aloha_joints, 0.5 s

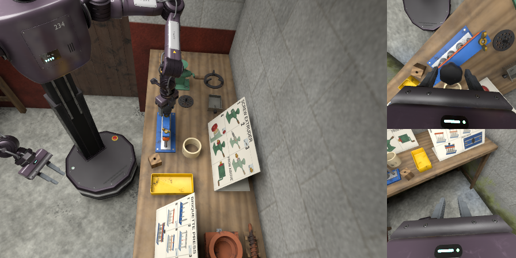R joints 16 92 -82 130 20 -21 -118, 355 -265 216, 66 26 -71, 38 -93 0, 31. L joints 76 65 -99 110 -70 -13 131, 397 292 211, 0 0 -100, 3 100 0, 66. Torso joints 929. Base. Camera 906 -224 1162, -30 47 -83, 73 67 12
[1.318, 1.137, -1.735, 1.913, -1.226, -0.233, 2.289, 0.60, 0.281, 1.604, -1.437, 2.274, 0.349, -0.367, -2.068, 0.28, 0.929, 0.000, 0.000, 0.000]

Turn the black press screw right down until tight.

[1.317, 1.135, -1.735, 1.910, -1.226, -0.230, 2.288, 0.26, 0.281, 1.604, -1.437, 2.273, 0.349, -0.367, -2.068, 0.28, 0.929, 0.000, 0.000, 0.000]
